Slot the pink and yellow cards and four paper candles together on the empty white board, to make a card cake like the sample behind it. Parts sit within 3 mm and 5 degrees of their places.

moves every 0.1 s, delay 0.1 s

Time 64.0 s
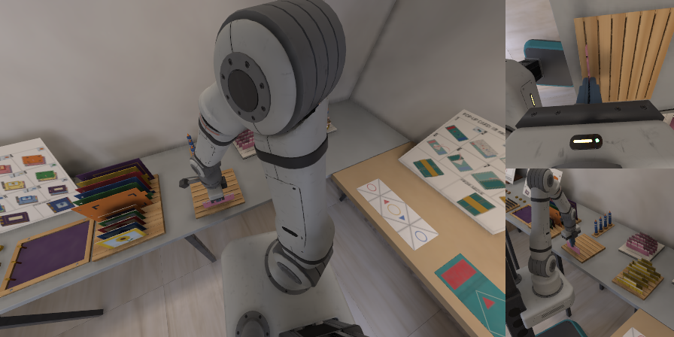C552 R466652329500600500465500594001e506517295

R521481541500498499500
R525494550500498498500
R526500553501498498500
R526503553501498498500
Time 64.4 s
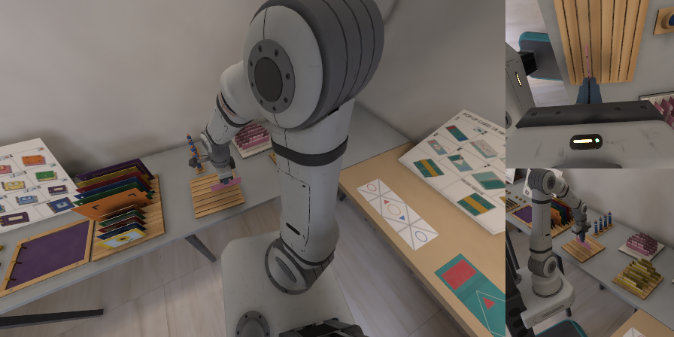C552 R475642346501600500463501593001e512515295

R527503553501498498500
R527503553501498498500
R527503553501497499500
R527503554501497499500
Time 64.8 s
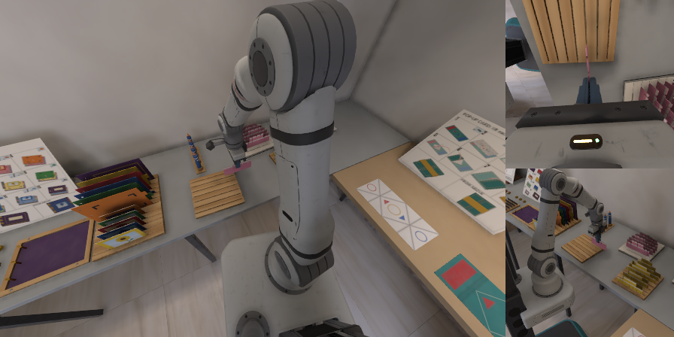C552 R485643367503600500460501592001e513519307

R527503554501498499500
R526503553501498498500
R526503553501498498500
R526503553501498498500
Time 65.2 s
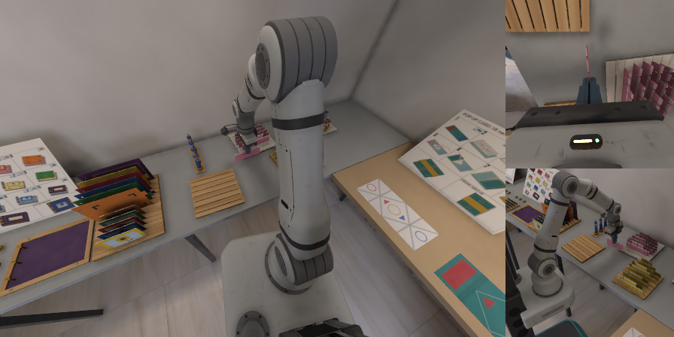C552 R496644389504600501457501590001e514524320

R526503553501498499500
R524507548501498499500
R521512542501498499500
R513516526
